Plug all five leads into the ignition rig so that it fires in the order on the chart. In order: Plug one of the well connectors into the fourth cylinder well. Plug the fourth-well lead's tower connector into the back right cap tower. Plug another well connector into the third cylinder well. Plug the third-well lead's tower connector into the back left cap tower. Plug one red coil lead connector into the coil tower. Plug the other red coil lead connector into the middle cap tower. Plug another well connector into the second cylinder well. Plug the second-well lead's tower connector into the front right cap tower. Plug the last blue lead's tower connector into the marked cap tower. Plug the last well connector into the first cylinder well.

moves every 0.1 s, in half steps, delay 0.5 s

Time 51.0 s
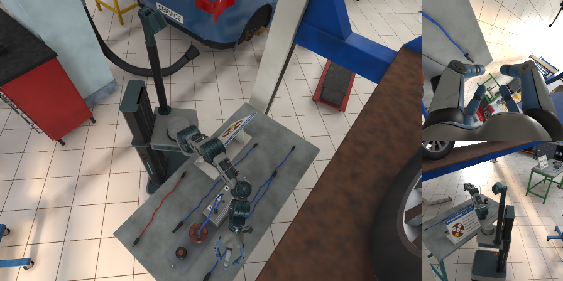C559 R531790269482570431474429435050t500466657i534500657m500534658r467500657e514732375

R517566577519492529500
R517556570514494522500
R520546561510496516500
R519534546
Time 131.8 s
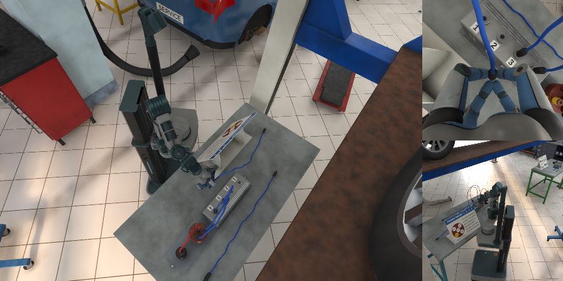C559 R515807366547588493441526424012t500477656i522500656m500509649r491500649e451706416

R525506468
R496508472
R489504483
hold
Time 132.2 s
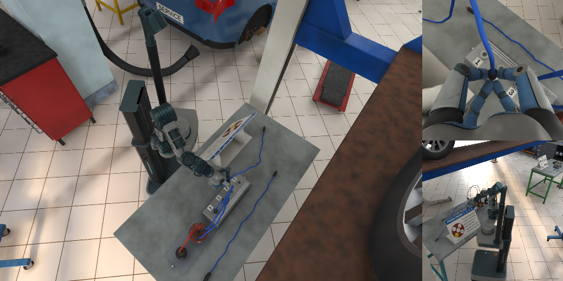C559 R536804364558582500444540427012t500477656i522500656m500509649r491500649e458707405

R500500500t500526485m500479484r521500485
hold
hold
hold
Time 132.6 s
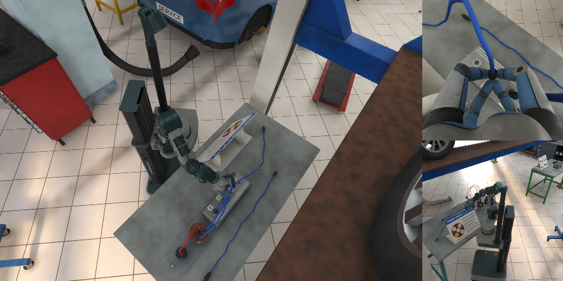C559 R540805358560580501445542428012t500477656i522500656m500509649r491500649e464709397

R500500500502500499500
hold
hold
R500504500501500496500
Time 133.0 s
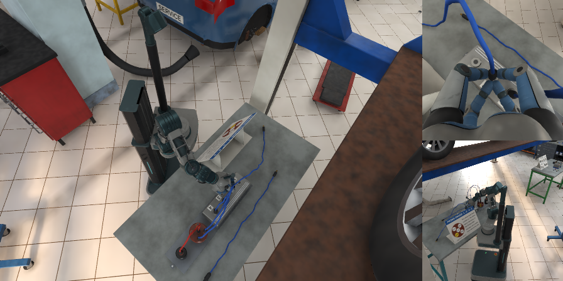C559 R540805358560580501445542428012t500478656i522500656m500509649r491500649e463709397

R502510499501500491500
R502514499500500489500
R500514500501500491500
R501512502
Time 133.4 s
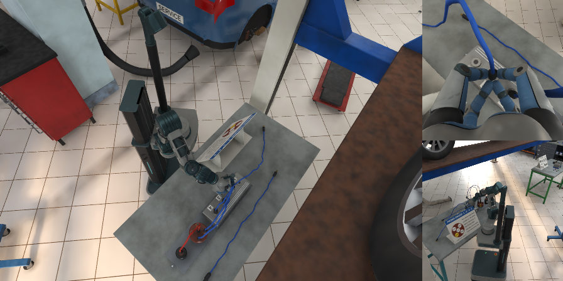C559 R540805358560580501445543428012t500478656i522500656m500509649r491500649e464710397

R500510500
R500508500
R500508500
R500510500
